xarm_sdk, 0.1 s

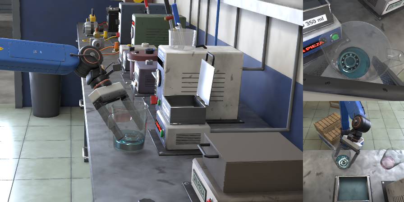R 723 -498 69, 5 -67 -74, -100 -7 0, 117. Camera -511 -1460 603, 78 56 -27, 59 -81 4
arm.set_servo_cartesian([722.7, -497.7, 69.1, 179.8, -42.0, -85.7])
arm.set_gripper_position(780)

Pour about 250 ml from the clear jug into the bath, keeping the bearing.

arm.set_servo_cartesian([722.0, -497.0, 65.4, 179.7, -42.0, -85.7])
arm.set_gripper_position(714)
